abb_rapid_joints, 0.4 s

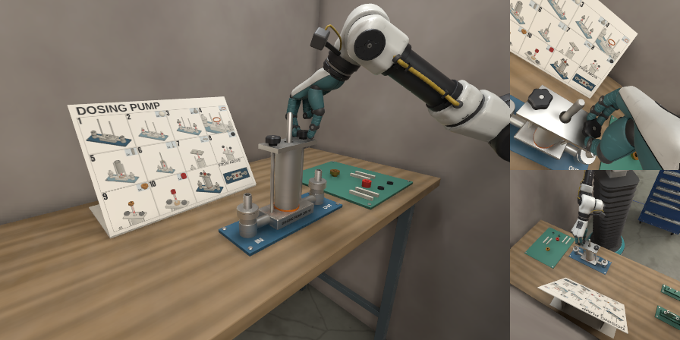R joints 21 21 103 -2 -93 42, 502 -402 1023, 4 4 -100, 72 -69 0, 20, tips 12 29 124, 24 64 125, 5 64 124, -10 42 56, -22 41 51. Torso joints 443. Base. Camera 542 182 1133, 11 -94 -33, -99 -12 -1
MoveAbsJ [20.5,21.4,102.8,-1.7,-93.5,42.1], vmax, fine, tool0;
g_MoveTo 20.3;
Set_thumb [12.2,29.0,123.5];
Set_index [24.0,64.1,124.9];
Set_middle [5.2,64.5,124.5];
Set_ring [-10.3,41.9,56.1];
Set_little [-21.9,41.4,51.1];
Set_torso [442.8];
Set_base [0.0,0.0,0.0];

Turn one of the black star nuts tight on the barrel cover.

MoveAbsJ [28.5,11.8,91.0,-24.3,-103.0,63.0], vmax, fine, tool0;
g_MoveTo 5.3;
Set_thumb [20.8,59.2,111.5];
Set_index [21.8,49.2,119.3];
Set_middle [5.3,51.6,119.0];
Set_ring [-10.5,42.1,55.8];
Set_little [-21.5,41.5,50.9];
Set_base [0.0,0.1,0.0];
